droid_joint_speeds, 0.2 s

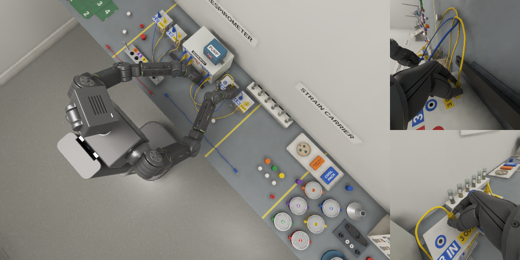R joints 30 11 -32 70 -18 -51 119, 683 -157 136, 64 40 -66, 48 -88 -6, 3, tips 13 29 104, 13 51 105, 6 37 56, -9 35 49, -18 34 45. L joints 35 18 -54 65 54 -29 -85, 607 50 53, 71 6 -71, 4 99 13, 2, tips 13 -30 105, 13 -53 106, 5 -36 56, -8 -35 50, -18 -34 45. Torso joints 859. Base. Camera 216 -331 1428, 9 10 -99, 73 -68 0

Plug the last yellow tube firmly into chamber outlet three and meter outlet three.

[-0.05, 0.04, 0.01, 0.10, 0.02, -0.03, -0.02, 1.00, 0.000, 0.000, 0.000, 0.000, 0.000, 0.000, 0.000, 0.000, 0.000, 0.000, 0.000, 0.000, 0.000, 0.000, 0.000, 0.00, 0.00, 0.00, 0.00, 0.00, 0.00, 0.00, 1.00, -0.003, -0.010, -0.005, 0.001, 0.011, -0.008, 0.000, 0.000, 0.000, 0.000, 0.000, 0.000, 0.000, 0.000, 0.000, 0.000, 0.000, 0.000, 0.00]
